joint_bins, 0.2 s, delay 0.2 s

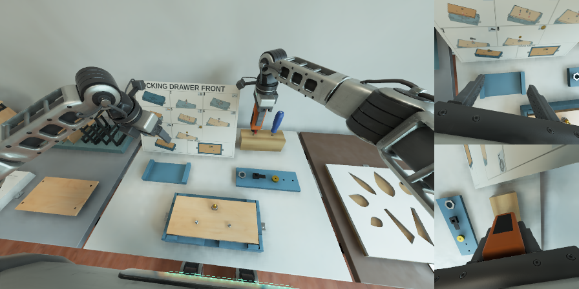R joints 81 12 -80 50 -102 90 -57, 585 -112 162, 0 0 -100, 100 6 0, 42. L joints 44 57 -40 124 -118 93 35, 426 234 197, 33 -10 -94, -29 -96 0, 80. Torso joints 463. Base. Camera 117 7 533, 65 6 -76, 9 -100 0

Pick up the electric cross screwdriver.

138 129 131 131 132 139 130 74 128 128 128 128 128 128 128 184 128 128 128 128
